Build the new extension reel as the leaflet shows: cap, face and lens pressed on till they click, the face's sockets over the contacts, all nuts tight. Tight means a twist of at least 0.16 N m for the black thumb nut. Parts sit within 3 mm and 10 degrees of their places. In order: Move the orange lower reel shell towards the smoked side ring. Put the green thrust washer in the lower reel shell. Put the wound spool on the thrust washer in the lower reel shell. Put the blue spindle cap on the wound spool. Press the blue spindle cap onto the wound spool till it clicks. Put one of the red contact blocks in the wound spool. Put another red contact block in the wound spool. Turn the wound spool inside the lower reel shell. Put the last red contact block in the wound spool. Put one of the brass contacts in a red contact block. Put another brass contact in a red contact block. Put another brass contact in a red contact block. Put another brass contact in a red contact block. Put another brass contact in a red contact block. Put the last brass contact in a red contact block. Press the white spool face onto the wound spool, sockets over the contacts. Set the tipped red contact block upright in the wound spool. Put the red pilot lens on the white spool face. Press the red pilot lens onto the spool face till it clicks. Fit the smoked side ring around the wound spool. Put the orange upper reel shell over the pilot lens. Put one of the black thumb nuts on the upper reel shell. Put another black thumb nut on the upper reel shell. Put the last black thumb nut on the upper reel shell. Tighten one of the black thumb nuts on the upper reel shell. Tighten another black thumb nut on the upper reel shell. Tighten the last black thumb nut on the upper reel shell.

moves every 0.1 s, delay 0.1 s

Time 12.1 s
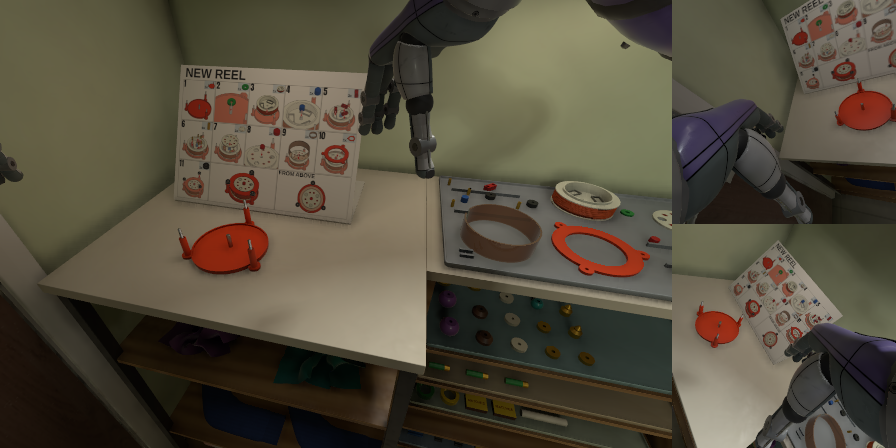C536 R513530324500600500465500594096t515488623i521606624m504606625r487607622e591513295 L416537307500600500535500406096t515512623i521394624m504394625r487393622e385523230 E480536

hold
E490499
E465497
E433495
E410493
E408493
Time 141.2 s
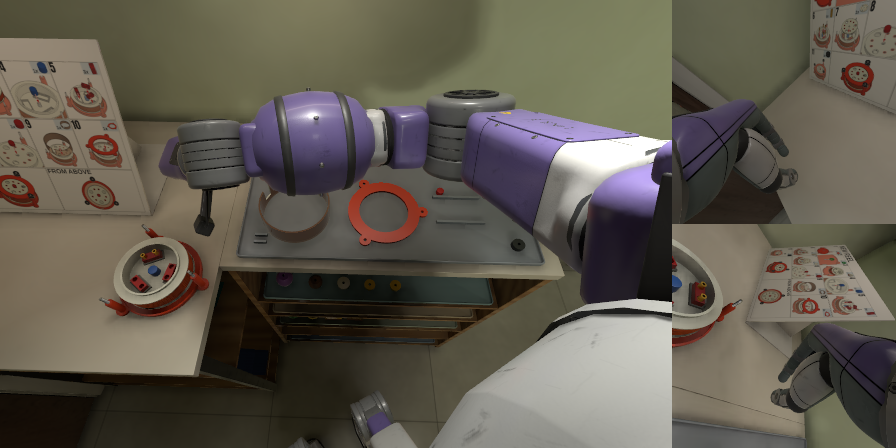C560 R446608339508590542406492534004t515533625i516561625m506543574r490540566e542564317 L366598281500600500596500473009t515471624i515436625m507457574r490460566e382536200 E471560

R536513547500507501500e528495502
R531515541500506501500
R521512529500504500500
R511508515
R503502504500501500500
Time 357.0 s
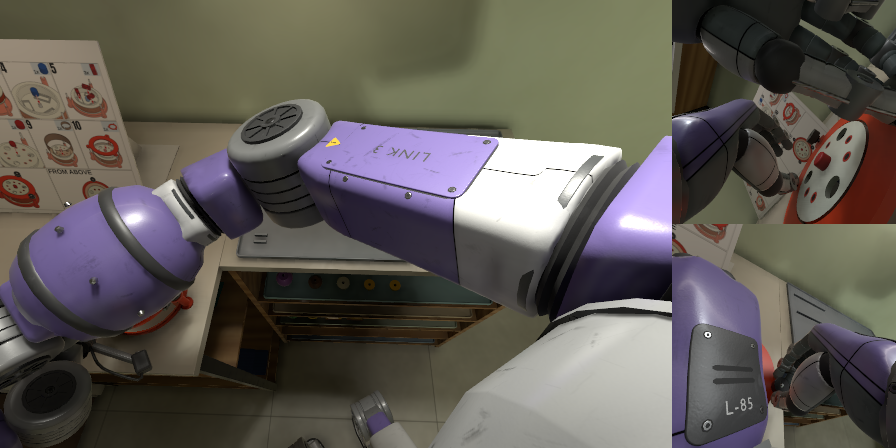C560 R435615285501600501547498588015t515531624i524561625m506561625r490543556e487554296 L404612297453567558499565424030t514476624i524430626m506431626r490460566e386553202 E471560

Rt503511497i498494498r500500499
hold
hold
R499500500500505500500t502508498i499496499m500497499e496497497
R499500500500507500500t500502500i500499500m500499500e495496497 Lt505515502
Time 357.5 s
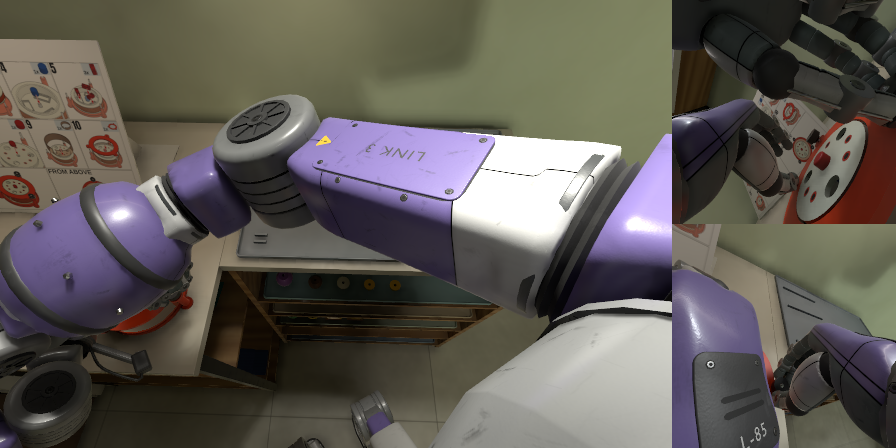C560 R435615285501600501551499586015t515531624i524561625m506561625r490543555e486553295 L404612297453567558499565424030t514476624i524430626m506431626r490460566e386553202 E471560

R499499501500487500500t500499500i500501500m500501500e506502506
R500499500500462500500t500499500i500501500m500501500e521512518
R501499500500447500500t501498500i500502500m500502500e533519524
R500500500500444500500t500498500i500503500m500502500e540521525
R500500501500443500500t500496500i500506500m500504500r500499502e542510528
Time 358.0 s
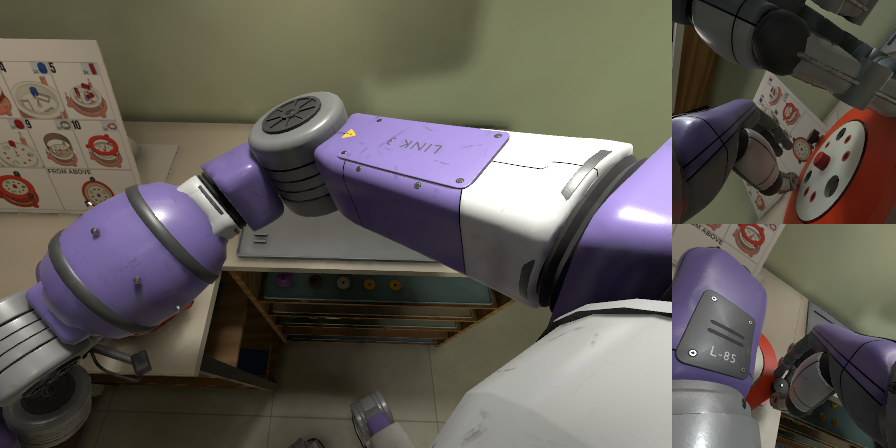C560 R435614285500600502493499600021t515528624i524564626m506564625r490543555e497558303 L404612297453567558499565424030t514475624i524430626m506431626r490460566e386553202 E471560

R500501501500445500500m500504500r500498506
R501501501500444500500t500498500i500503500m500503500r500498508
R501501500499444500500r500498506
R500501501499444500500m500501500r500499504
R500501501498444500500e530468524
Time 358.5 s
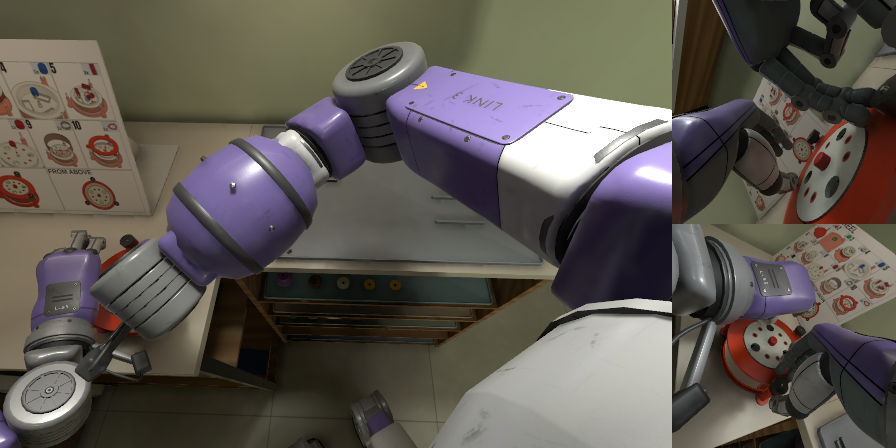C560 R435615285499600502413498549028t515525624i524569626m506568625r490540564e516551318 L404612297453567558499565424030t514476624i524430626m506431626r490460566e386553202 E471560

R501502501498444500500r500500502
R500502502498448500500e502453512 Lt506515501
R499500503498467501500
hold
R499501501499498500500 Lt505515501
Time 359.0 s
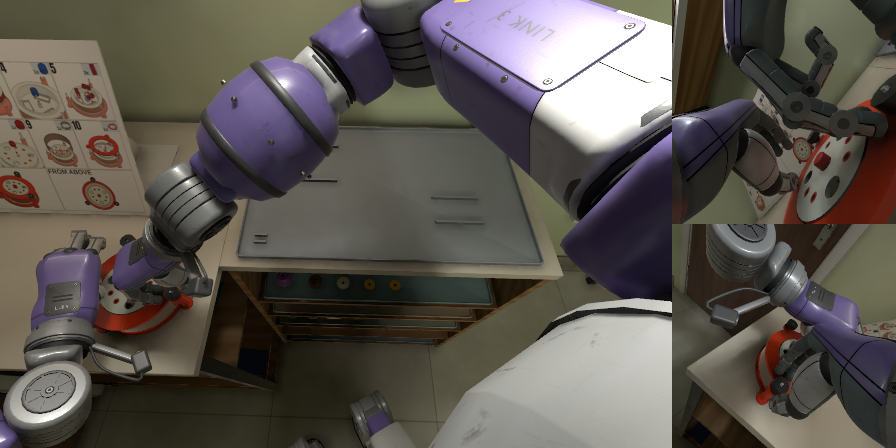C560 R435615285498600500402498482028t515525624i524569626m506568625r490540566e519535324 L404612297453567558499565424030t514475624i524430626m506431626r490460566e386553202 E471560

hold
hold
Rt500503500i500496500m500497500
Rt500505500i500494500m500495500
Rt500505500i500494500m500495500
Rt500504500m500496500
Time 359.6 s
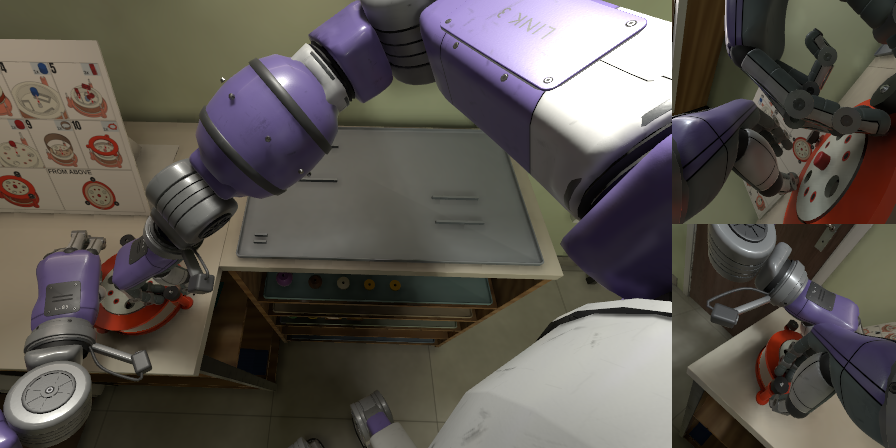C560 R435615286498600500402498481021t515529624i524564626m506565625r490540566e518534324 L404612297453567558499565424030t514476624i524430626m506431626r490460566e386553202 E471560

Rt500502499i499497499m500499499
Rt501506498i499496498m500498499r500501498
R500500500500504499500r500500497
R500501499500521499500t501506499i500495499r500500497
R499501499500541500500t501507498i499494499m500497499r500500497e505541492
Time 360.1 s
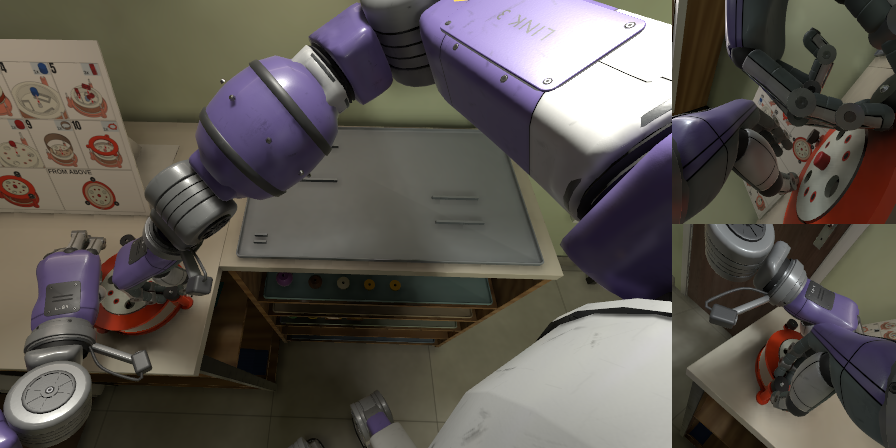C560 R435615285499600500400499492016t514531624i524563625m506562625r490540563e519538323 L404612297453567558499565424030t514476624i524430626m506430626r490460566e386553202 E471560

R499500499500554501500t502509498m500496499r500500497
R499500499501556500500t503510497i499494498m500495498r500500497e480538480
R499500499501556500500t503511497i499493498r500501497
R498500500501556500500t503512497r500501497e464529470
R498500500501556500500r500501497
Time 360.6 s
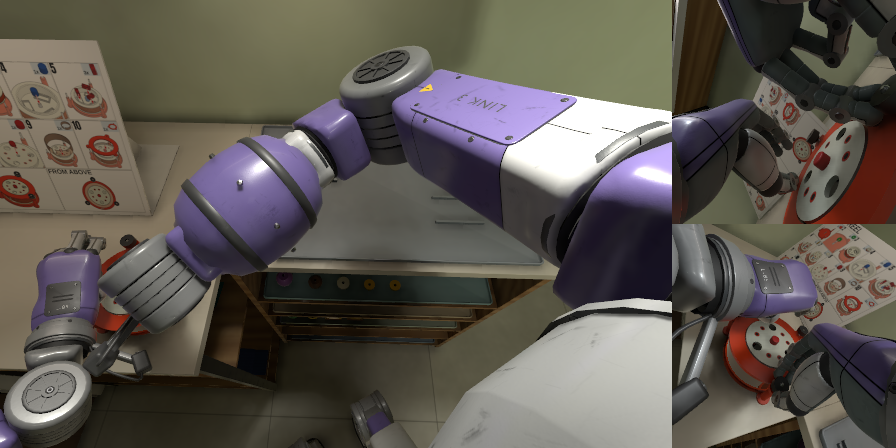C560 R435615285499600500436499577015t514532624i524562625m506561624r490541558e510557313 L404612297453567558499565424030t514476624i524430626m506431626r490460566e386553202 E471560

R498500500501556500500r500501498e463523462 Lt505514502
R498500499501556499500e463517462
R498500499501555499500e457488472
R499500500501556499500e454466479
R499500501501552499500e461463482 Lt506515502
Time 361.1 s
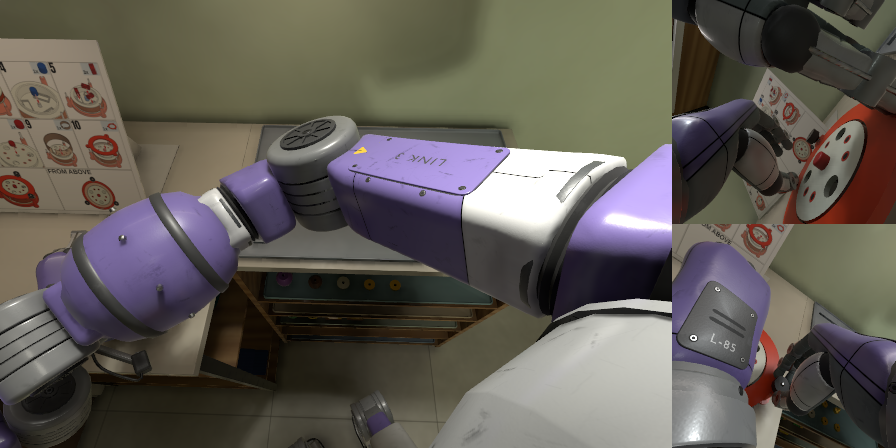C560 R435615285500600501528499596015t514532624i524562625m506562624r490542556e491557298 L404612297453567558499565424030t514475624i524430626m506431626r490460566e386553202 E471560

R499499501501534500500
R499499501500515500500
hold
Rt504507498i499495499m500497499r500501499
R499500500500501500500t503505499i499497499m500498499e497496500
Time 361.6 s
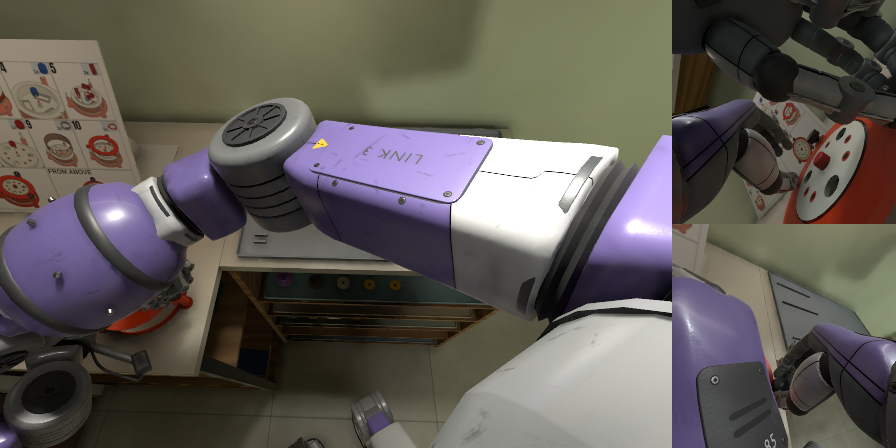C560 R435615285501600501555499583015t514532624i524562626m506562624r490543556e485553294 L404612297453567558499565424030t514475624i524430626m506431626r490460566e386553202 E471560

R499500500500506500500t501502500i500499500m500499500r500499500e495494498 Lt505516501
R499499501500507500500t499500500i500500499m500501500r500499501
R499499501500486499500t500499500i500501500m500501500e506503505
R500499501500461500500t500498500i500502500m500502500e520512517
R501500500500447500500t501498500i500503500m500502500e531518524
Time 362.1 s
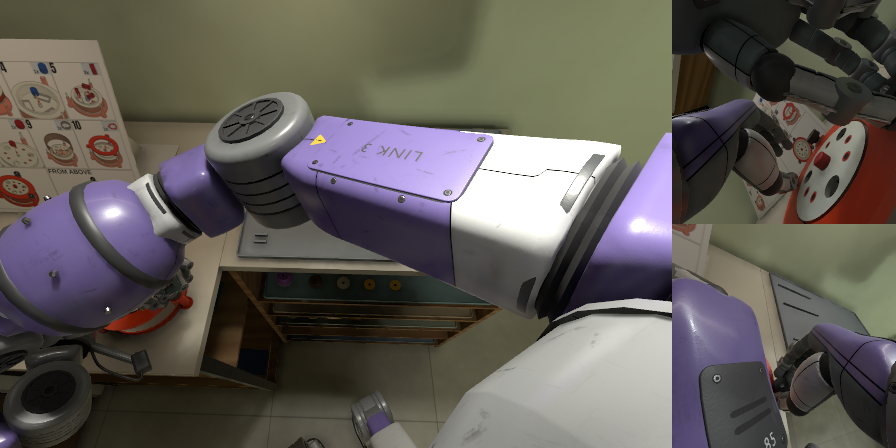C560 R435615285501600501538498593019t514530624i524564626m506564625r490542557e488554297 L404612297454567558499565424030t514475624i524430626m506431626r490460566e386553202 E471560

R501500500500445500500t500496500i500504500m500504500e538520525
R500500500500445500500i500504500m500503500e540514526
R500500500500445500500t500498500r500499503
R501501500500445500500t501499500r500499505
R500501501499444500500m500501500r500499505e537473534
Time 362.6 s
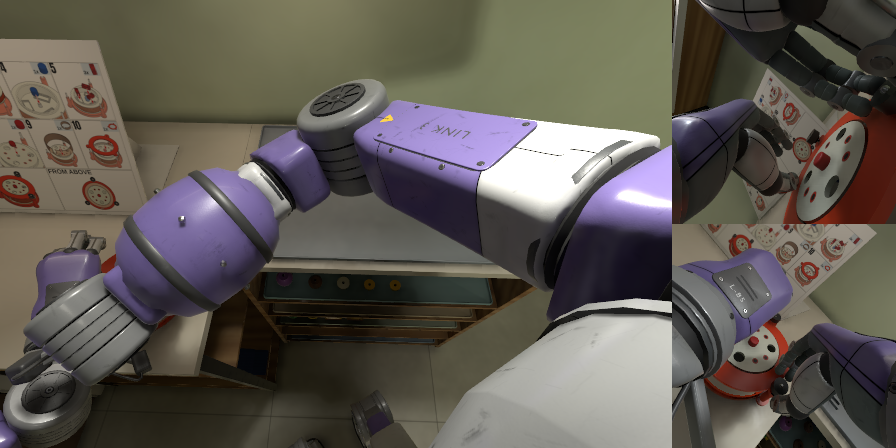C560 R435614285500600502444498583027t514526624i524568626m507567625r490541559e506556311 L404612297453567558499565424030t514475624i524430626m506431626r490460566e386553202 E471560

R500501501498444500500r500499505
R500501501498444500500r500499504e531467525
R501502501498445500500r500500503
R500502502499449500500e507457513
R499501502499466501500r500500501
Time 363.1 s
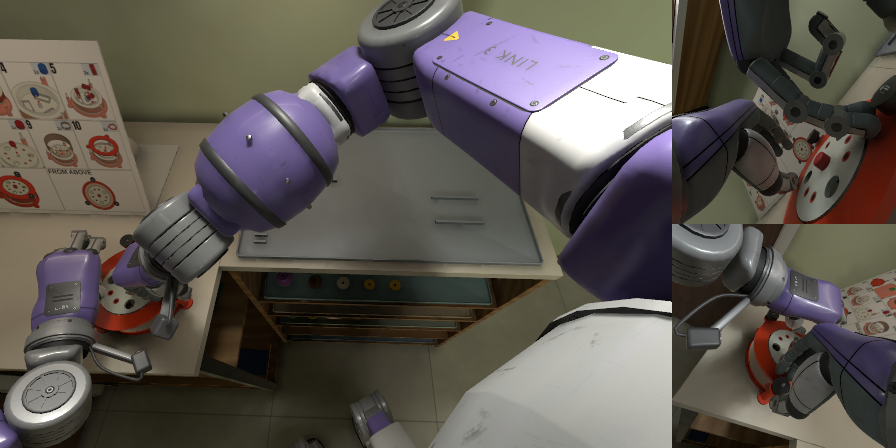C560 R435615285499600501400499500028t514526624i524569626m507568625r490540565e518539323 L403612297453567558499565424030t514476624i524430626m506431626r490460566e386553202 E471560

hold
R499500501498498500500
hold
hold
R500501501t501503500i500496500m500498500
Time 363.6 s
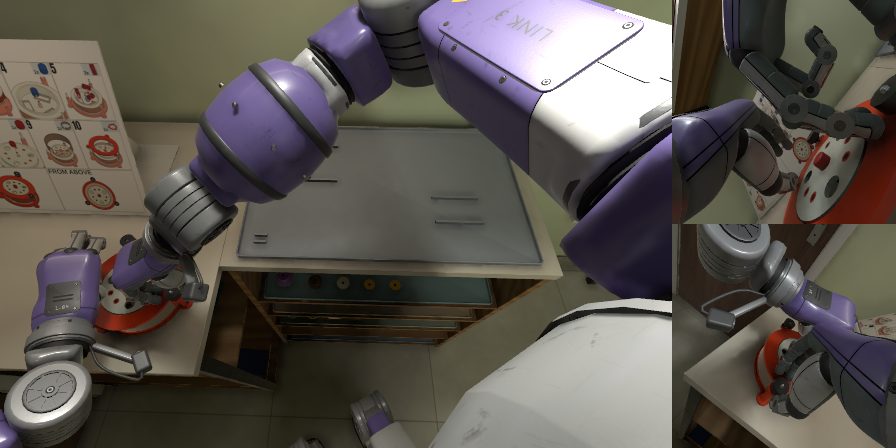C560 R435615285498600500401498488028t514526624i524569626m507568625r490540566e518535323 L404613297453567558499565424030t514475624i524430626m506431626r490460566e386553202 E471560

R500501502t501505500i500494500m500495500
Ri500494500
R500501501t500504500i500494500m500495500
Rt500504500m500495500
Rt500499500i499499499m500495500 Lt505516501
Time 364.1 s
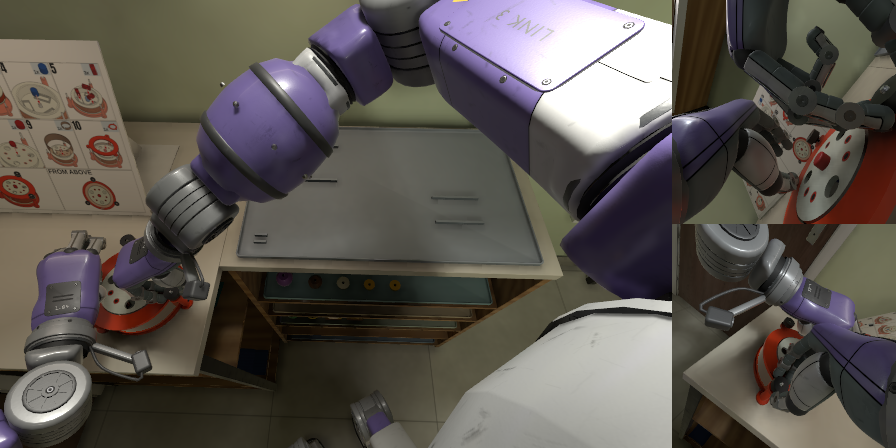C560 R435615286498600499401498488017t515530625i525562626m507562626r490540566e518535323 L404613297453567558499565424030t514475624i524430626m506431626r490460566e386553202 E471560

Rt500506498i499494498m500498499
Rt502518494i498489496m499493496r500500497
Rt503529488i497484494m499488493
R500500500500504499500t504530488i497483494m499487494r500500497
R500501499500521499500r500500497
R500501499500541500500t504521492i498486495m500491496e500538492
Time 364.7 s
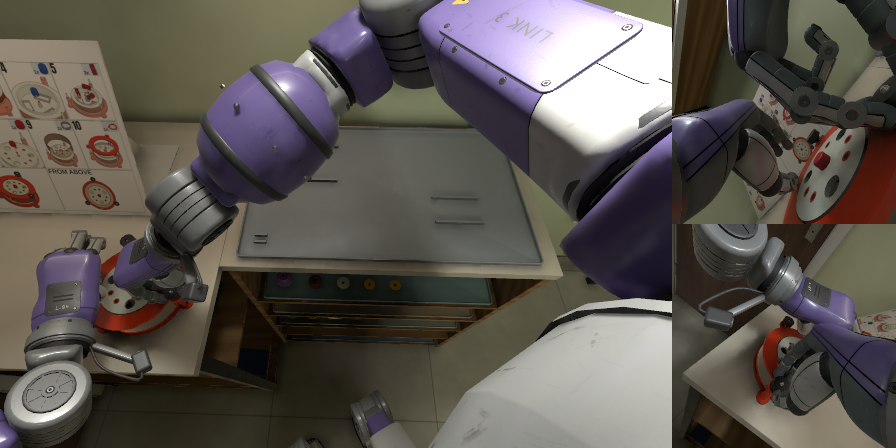C560 R435615286499600500400499499013t514533624i525561626m506561624r490540562e519538323 L404613297453567558499565424030t514476624i524430626m506431626r490460566e386553202 E471560

R500500500501554500500t505523491i497486495r500500497
R499500500501556500500t505525490i496485495m499488495r500501497e477536479
R499500500501557500500t506528488i496483494m499487494
R498500500501556500500r500501498e465529469
R498500500501555500500i497483493r500501498 Lt505515502
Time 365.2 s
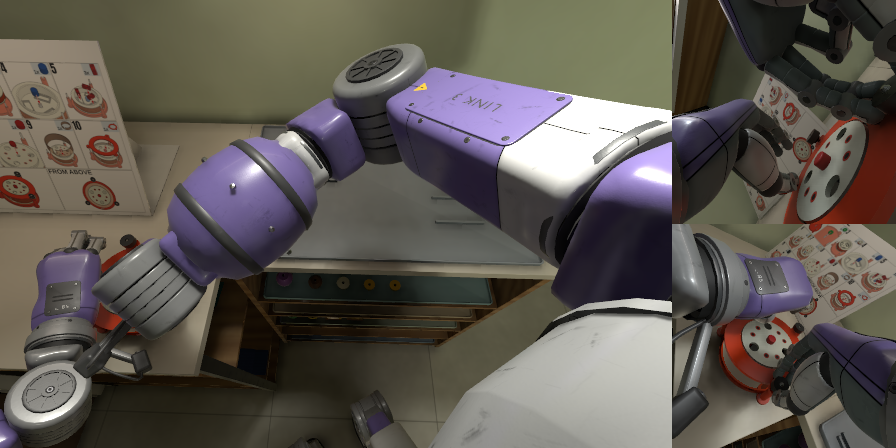C560 R435615286499600500441499581013t514532624i525560626m506560624r490541558e509557312 L403613297453567558499565424030t514476624i524430626m506431626r490460566e386553202 E471560

R498500500501554500500
R499500500501546499500
R499500500501537499500t507529487i496485494r500501499e475503476
R499500500501531499500e473482488
R499500501501530500500t507522492i497488496m499491496r500501499e471472493
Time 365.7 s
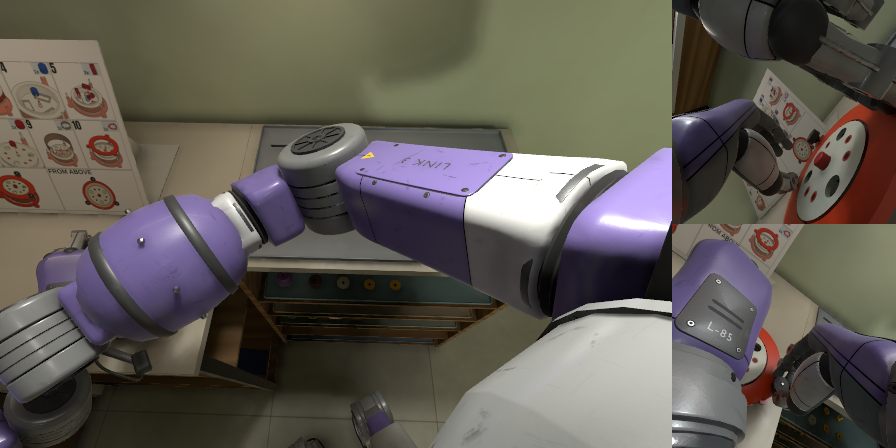C560 R435615285500600501513499599013t513532624i524560625m507561624r490543556e495562299 L404612297453567558499565424030t514476624i524430626m506431626r490460566e386553202 E471560

R499500501500530500500t507520493i498488496m499492497e475475492
R499500501500529500500t507522492m499491496e479481490
R499500501500526499500t508526490i498486495m500489495e483486489
R499500501500522499500t507521493i498489496m500491496e487491490
R500500500500513500500
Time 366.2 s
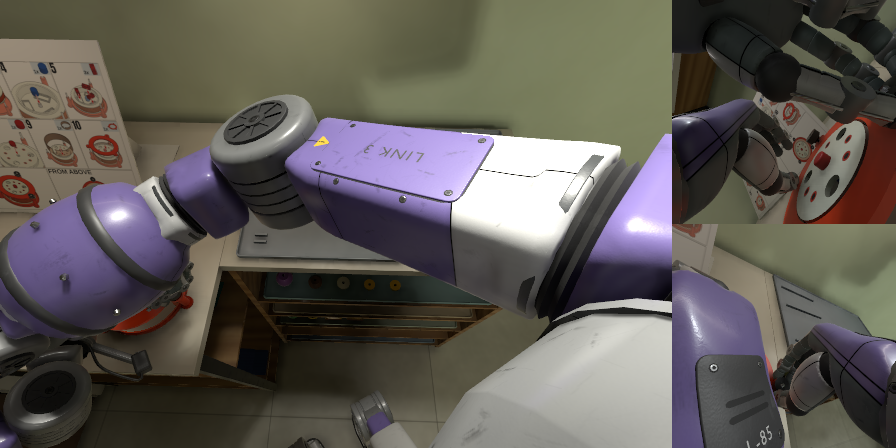C560 R435615286501600502557498582013t515532624i524559625m506562625r490543555e485552294 L404612297453567558499565424030t514475624i524430626m506431626r490460566e386553202 E471560

R500500500t505523492m499489495
R500500500499501500500t506526490i497489496m499487494
Rt506528488i497487495m499486493 Lt505516501
Rt505523492i498490496m500489495
Rt501508498i499496499m500496499
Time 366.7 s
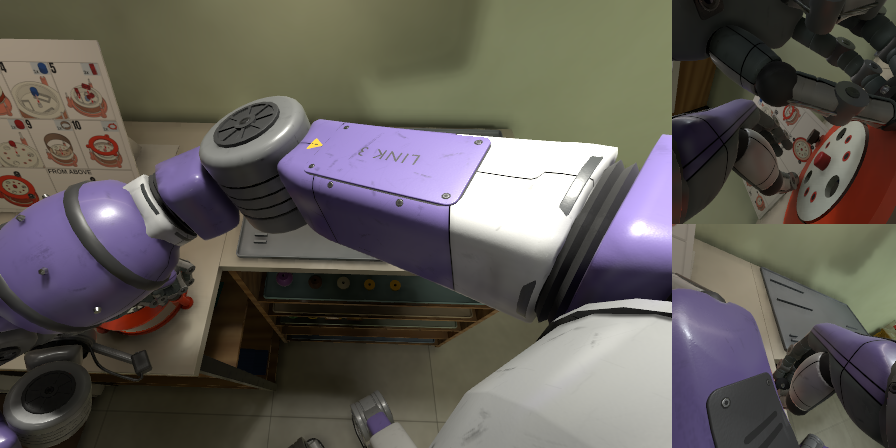C560 R435615285501600501561498579013t515532624i524559625m506562625r490543555e484552294 L404612297453567558499565424030t514475624i524430626m506431626r490460566e386553202 E471560

Rt500499500i500501500m500501500
Rt500499500m500501500
Rt500499500i500502500m500502500
Rt500498500i500502500m500502500
Rt501495500i500507500m500505500r500499502
Ri500507500r500499505
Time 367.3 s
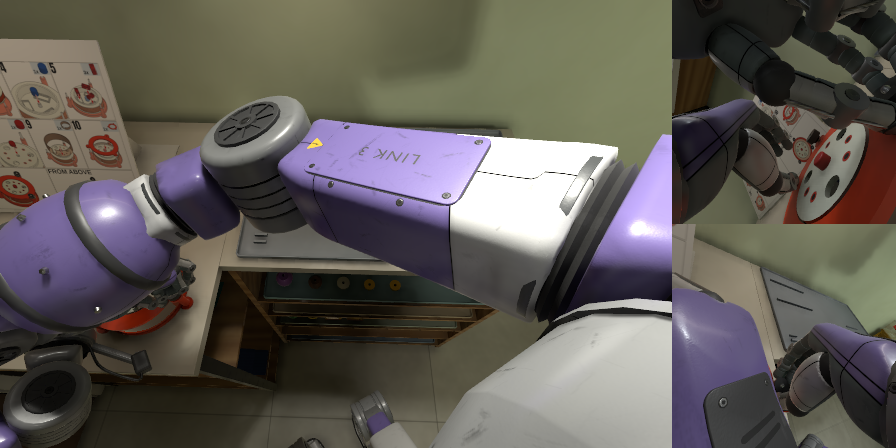C560 R435615285501600501561498579022t515528624i524563626m506566625r490543556e484552294 L404612297453567558499565424030t514475624i524430626m506431626r490460566e386553202 E471560

Rr500499505
Rr500499505
R500501501500497500500r500499505
R500500501500479500500i499500500r500499505e510504509
R500499500500459500500t500501500r500499503e521512518
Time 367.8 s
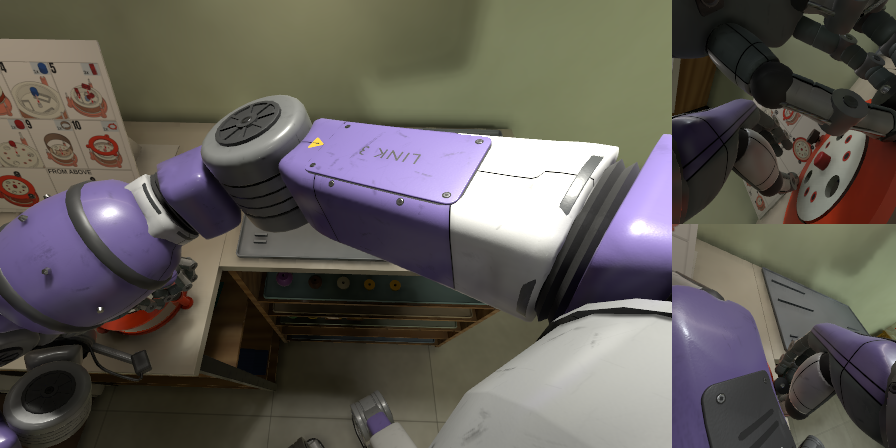C560 R435615286501600501552498585029t515525624i524569626m506569625r490541564e486553295 L404612297454567558499565424030t514475624i524430626m506431626r490460566e386553202 E471560

R500499499500448500500e531519523
R501500500500447500500e537522523
R500499501500447500500e540515525
R500500501500446500500
R500501501500447501500
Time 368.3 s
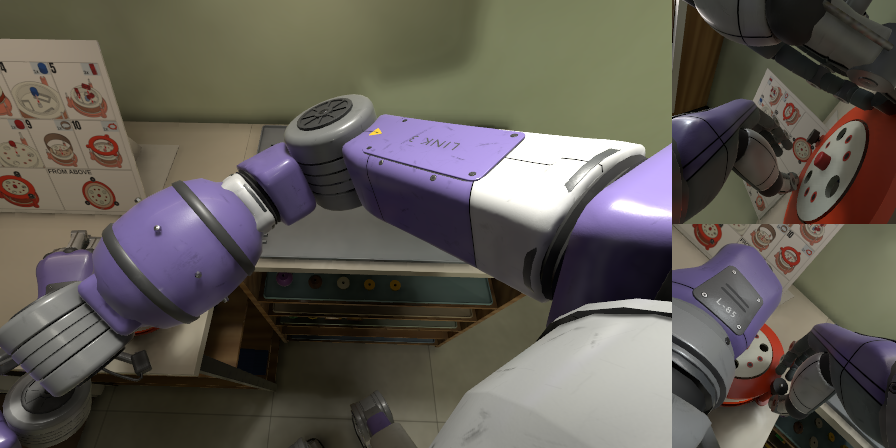C560 R435614285500600502463498593028t515526624i523569626m506569625r490540566e503559308 L404612297453567558499565424030t514475624i524430626m506431626r490460566e386553202 E471560

R500500501499447501500e535474533
R501501501499446500500
R500500501499446500500e531468525
R500502501499447500500
R500502502499450500500e511461515
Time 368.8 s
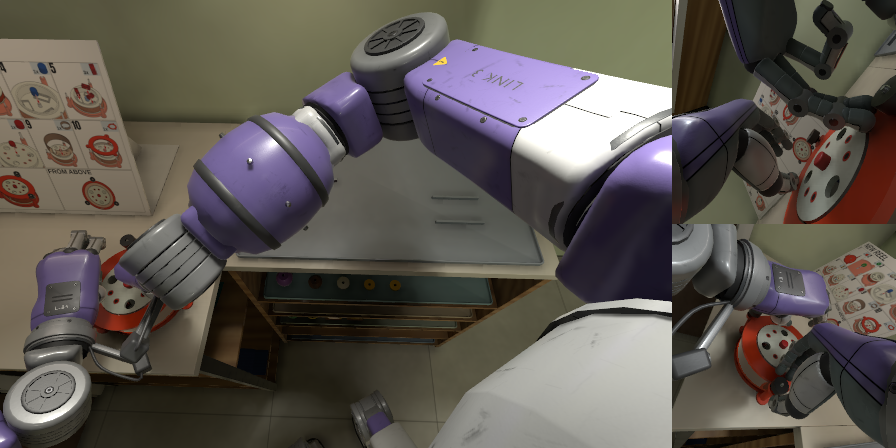C560 R435615285499600502403498523028t515526624i523569626m506569625r490540566e519545321 L403612297453567558499565424030t515476624i524430626m506431626r490460566e386553202 E471560

R500502502498468500500 Lt504515502
hold
hold
hold
Rt500502500i500497500m500497500
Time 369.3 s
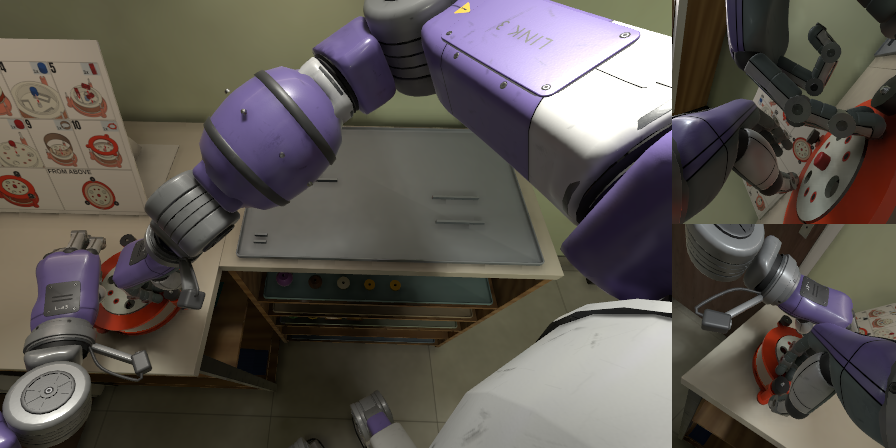C560 R435615285498600500400498495028t515526624i523568626m506569625r490540566e519538323 L404612297453567558499565424030t514475624i524430626m506431626r490460566e386553202 E471560

Rt500505500i500494500m500495500
Rm500495500
Rt499504500i500494500m500495500
Rt499504500i500499500m500495500
Rt500504500m500499500
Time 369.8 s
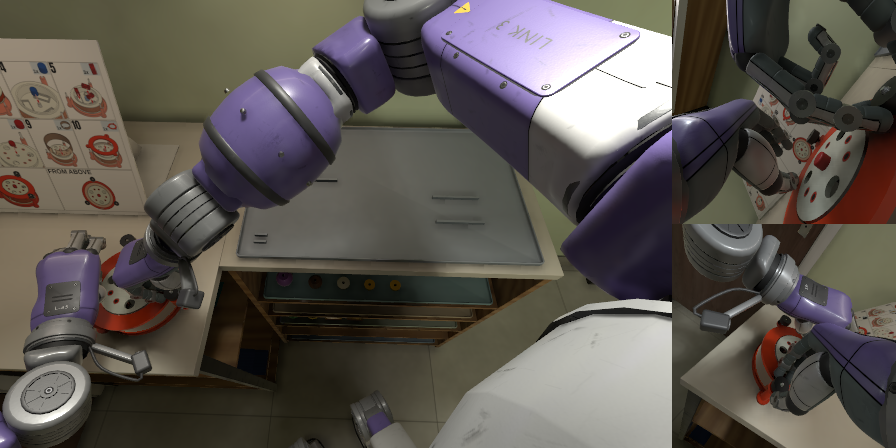C560 R435615285498600500400498496017t515531625i524563626m506562626r490540566e519538323 L404612297454567558499565424030t514475624i524430626m506431626r490460566e386553202 E471560

Rt501506498i500495498m500497498
Rt502516494i499488496m500492496r500500498
Rt502520492i498486496m500489495r500500497
Rt502520492r500500497
R499500500500502500500t502521493m500489496r500500497 Lt505516501
R499500500500511500500t502521492r500500497
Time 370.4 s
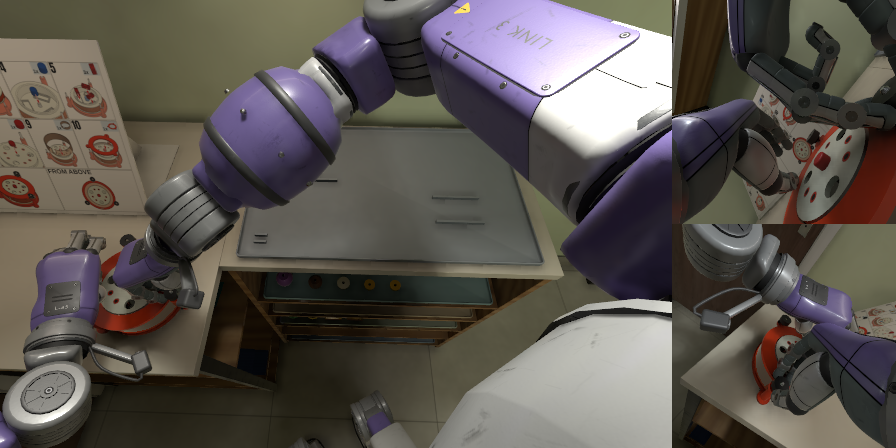C560 R435615285498600500400498497013t515533624i524561626m506561625r490540562e519538323 L404612297454567558499565424030t514475624i524430626m506431626r490460566e386553202 E471560

R499500500500522500500i497487495m499489495r500500497
R499500500500529500500t503523491r500501497
R499500501501530500500r500501497
R499500501501530500500t508525490m500487494e487518489
R499500501501529500500t510528488i497487495m500485493r500501498
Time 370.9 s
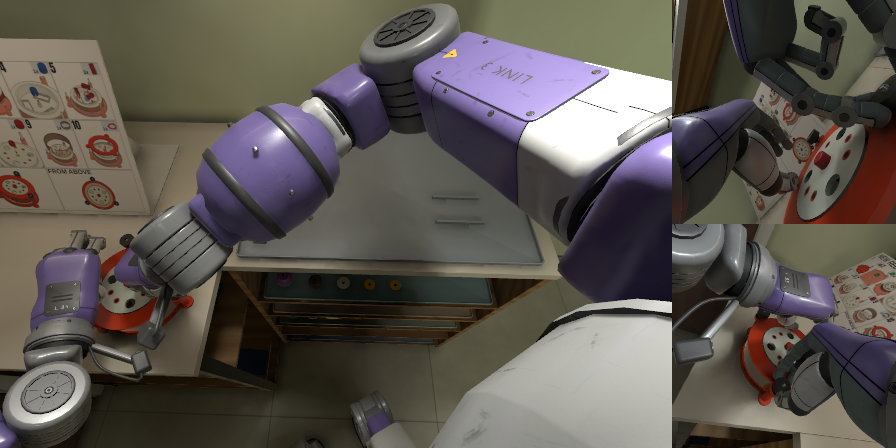C560 R435615285498600500409498541013t510533623i524559625m506562625r490541557e518549320 L404612297453567558499565424030t514475624i524430626m506431626r490460566e386553202 E471560

R499500500500530500500t511529488
R499500500500529499500i497486495r500501499
R499500500500522499500t512529488r500501499e484509489
R500500500501515499500
R500500501501511500500t514529487
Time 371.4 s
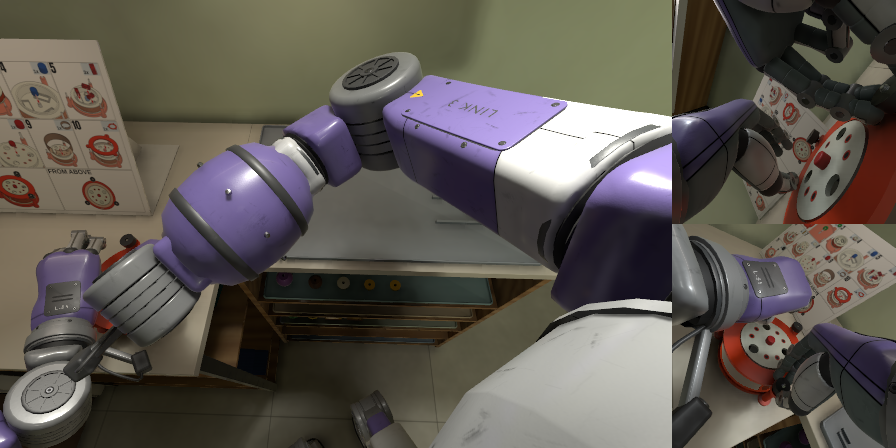C560 R435615285499600501434499575012t509533623i524560625m506561625r490543555e510555314 L404612297453567558499565424030t514475624i524430626m506431626r490460566e386553202 E471560

R500500500500510500500
R500500500500510500500t515529487
R499500500500510499500
R499500500500510499500
R499500500500510500500t516529487i497485494m499485492
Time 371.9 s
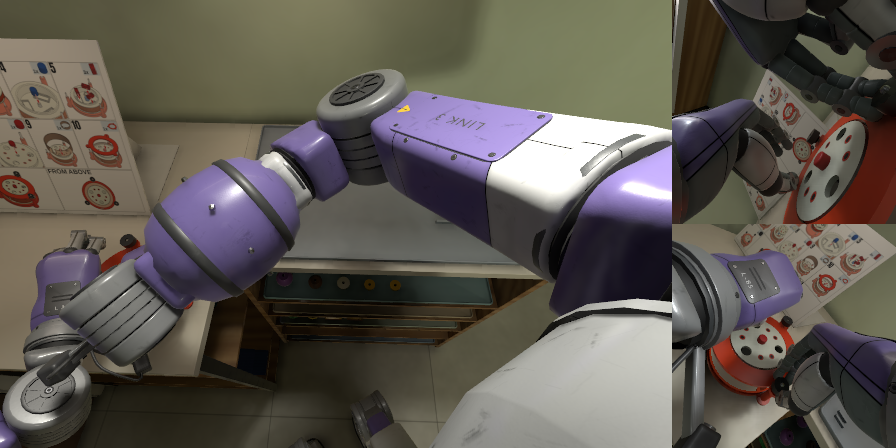C560 R435615285499600501447499585012t511533623i524560626m506559625r490543555e507558311 L404612297453567558499565424030t514475624i524430626m506431626r490460566e386553202 E471560

R499500501500510500500i497484493m499488494 Lt505517502
R498500501500510500500
R498500501500510500500t515529487i497483493m500491496
R498500501501512500500e491502492
R498500501501519500500 Lt505517501
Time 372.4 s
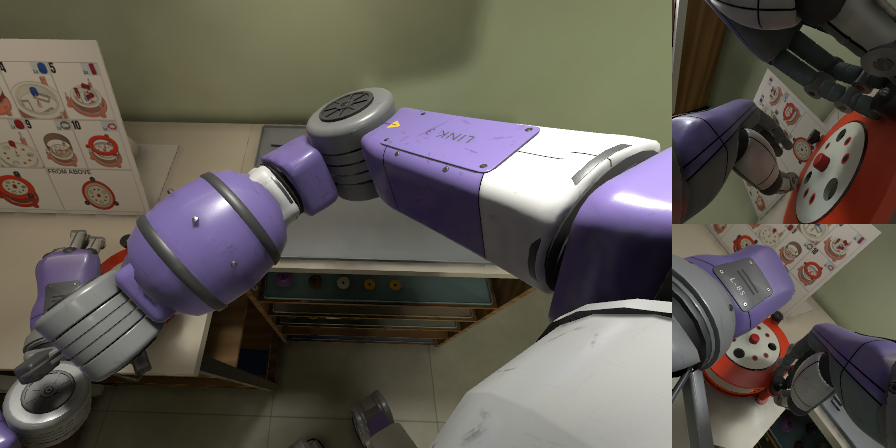C560 R435615285499600501463499593010t511533623i525560625m506557624r490543555e504561307 L403612297453567558499565424030t514475624i524430626m506431626r490460566e386553202 E471560

R498500501500525500500e486514480
R498500501500529500500t517530486i495482493m499492496
R498500501500530500500e481505480
R498500502501523500500e481492490
R499500501500491500500t518530486i496481492m500496498e506500505 L500501500500500500500
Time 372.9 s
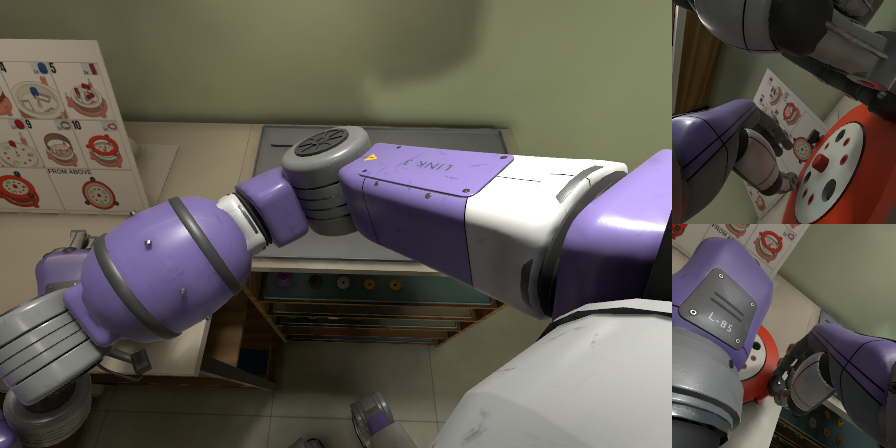C560 R435615285500600502506498600006t513535623i524562626m505550620r490543555e496564299 L403612297453567558499565424030t513476624i524430626m506431626r490460566e386553202 E471560

Rt515527488m500498499
hold
Rt510523489i495479491
R497500500 Lt507511501
R499500500
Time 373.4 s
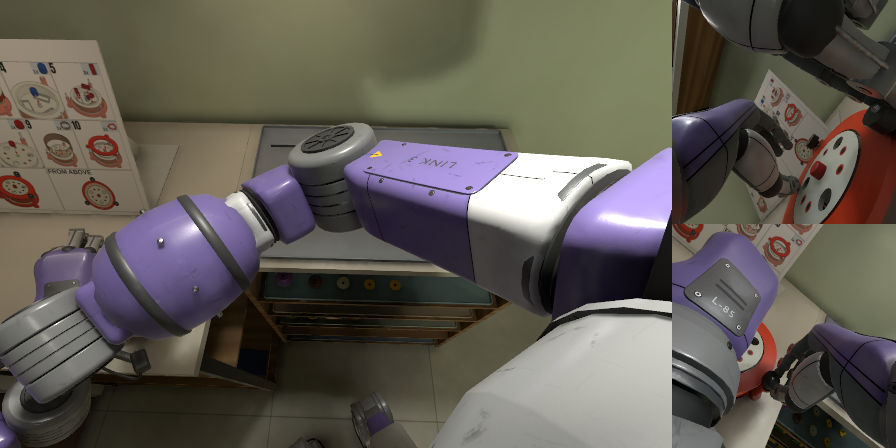C560 R435615285500600501491499600000t524545620i522554623m505548619r490543555e500565301 L403612297453567558499565424039t515484625i524430626m506430626r490460566e386553202 E471560

Rt495517492i499488496m500497500 Lt503502501
L500502500t503501500
Rt496517492 Lt503499500
Rt498516492i498485494m500498499 Lt502499500
Rt498512494i498488495m500501500r500500501 L500502500t502498500
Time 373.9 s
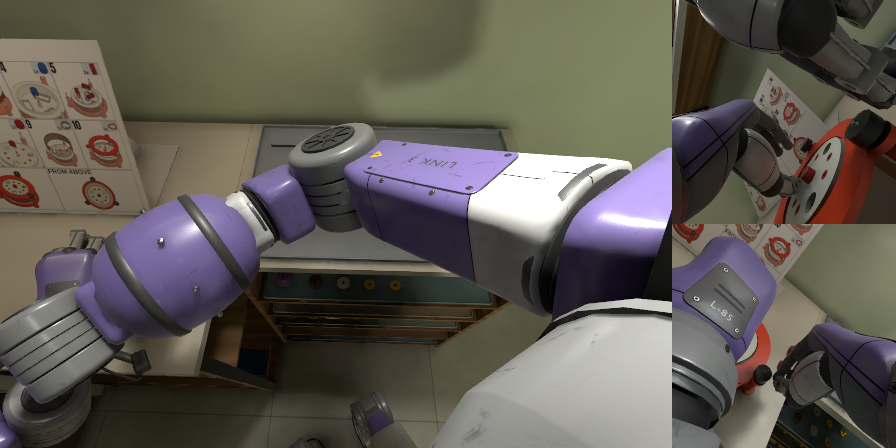C560 R435615285500600501491499600000t520549619i524556625m506545619r490543555e500565301 L403612297453567558499565424036t516481625i524430626m506430626r490460566e386553202 E471560

Rt497496501i499498499m500511504r500499505 L500503500t501498500
Rt496480505i500510501m501521506r500496507 L500503500t501498500
R499499500t496476505i501513501m501521505r500498507
R498498500r500499506 Lt501499500
Ri500505500 Lt501500500
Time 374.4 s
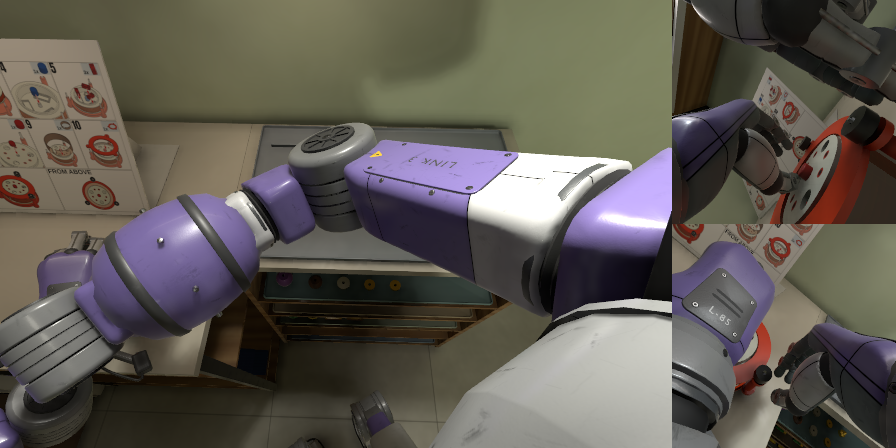C560 R435615285500600501491499600026t515527624i524568626m506568625r490540564e500565301 L403613297453567558499565424032t516477625i524430626m506430626r490460566e386553202 E471560

Lt500500499
hold
hold
hold
hold
R501500500
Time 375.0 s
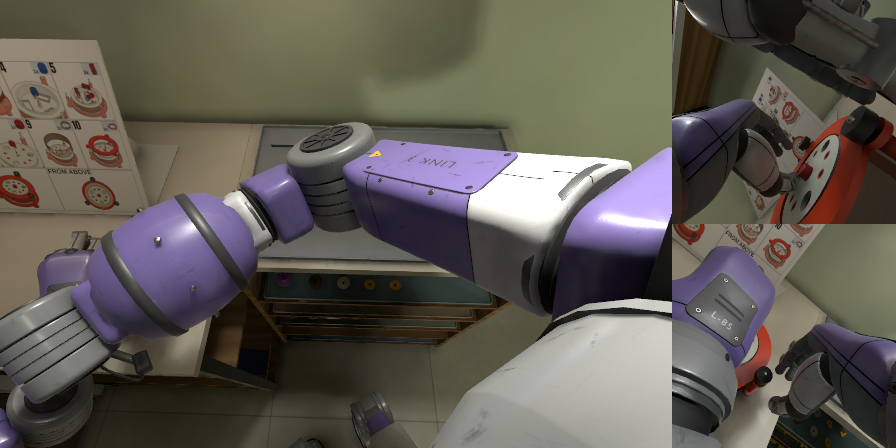C560 R435615285500600501491499600030t515524624i524569626m507569625r490540566e500565301 L403613297453567558499565424031t516476624i524430626m506430626r490460566e386553202 E471560

Lt499500501
hold
Lt499500500
hold
L500501500
